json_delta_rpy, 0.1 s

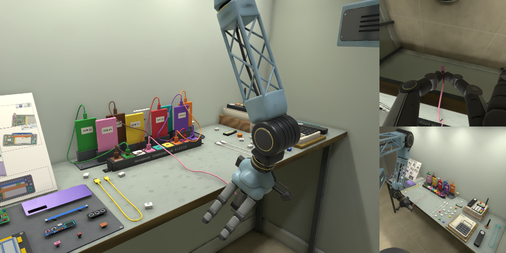R 295 371 776, 39 12 -91, -62 77 -16, 1, tips 0 -12 175, 30 128 153, 0 12 178, -30 128 154. Base. Camera -398 589 1231, 95 -9 -29, -9 -100 0

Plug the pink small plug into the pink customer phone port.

{"arm": {"position": {"x": -3.1, "y": -2.7, "z": 3.2}, "rotation": {"roll": -0.6, "pitch": 1.9, "yaw": 6.3}}}
